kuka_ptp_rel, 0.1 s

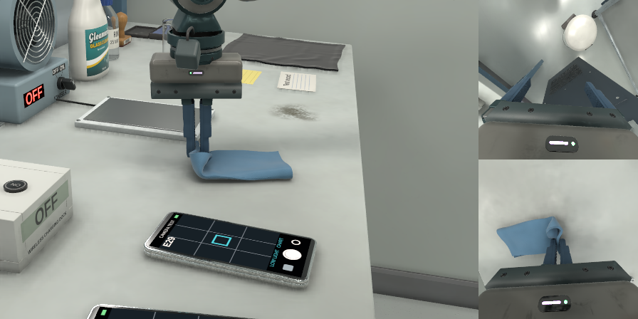R joints 1 53 66 56 -79 102, 411 -694 27, -4 3 -100, 85 -53 -5, 6. L joints 42 0 53 0 -96 0, 725 239 95, 0 0 -100, 0 100 0, 110. Torso joints 929. Camera 771 -126 314, -55 -73 -41, -81 58 7

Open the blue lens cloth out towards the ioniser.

R: PTP_REL {A1 0.08, A2 -0.04, A3 -0.11, A4 -0.04, A5 -0.01, A6 -0.08}
R: GRIP(7.1)
L: PTP_REL {A1 0.03, A2 -0.02, A3 -0.07, A4 -0.03, A5 0.02, A6 0.01}
